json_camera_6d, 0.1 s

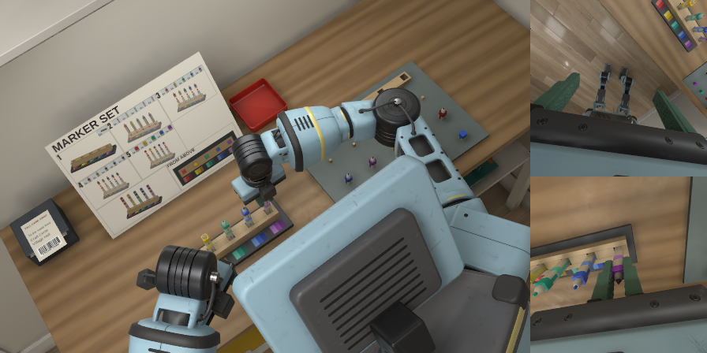R -2 51 1525, 12 45 88, 82 -55 17, 15. L -83 228 1096, 13 45 88, 44 -82 36, 110. Base. Camera 1481, -13 -46 -88
{"right": {"position": [-0.002, 0.051, 1.525], "rotation": [-0.560, -0.704, 0.437, 0.819, -0.550, 0.165], "gripper": 0.015}, "left": {"position": [-0.083, 0.228, 1.096], "rotation": [-0.891, -0.338, 0.302, 0.435, -0.824, 0.362], "gripper": 0.110}, "base": [0.000, 0.000, 0.000]}

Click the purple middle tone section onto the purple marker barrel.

{"right": {"position": [-0.001, 0.052, 1.528], "rotation": [-0.560, -0.704, 0.437, 0.819, -0.549, 0.165], "gripper": 0.000}, "left": {"position": [-0.083, 0.228, 1.096], "rotation": [-0.891, -0.338, 0.302, 0.435, -0.824, 0.362], "gripper": 0.110}, "base": [0.000, 0.000, 0.000]}
